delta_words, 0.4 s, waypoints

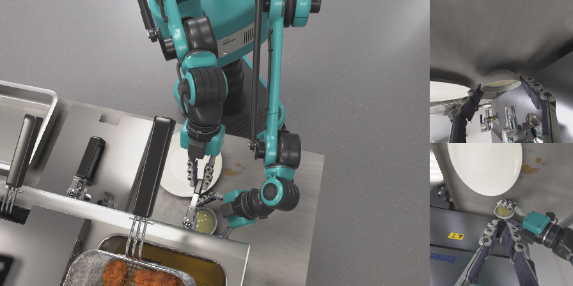R -77 735 169, -13 87 -47, 96 -1 -27, 16. L -84 876 88, -73 67 -16, 22 1 -98, 83. Camera 911, -5 94 33, 100 6 0

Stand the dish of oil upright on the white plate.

R left 6 up 3 tipnear 1 ccw 3 tipleft 1 close 5 L right 1 close 10
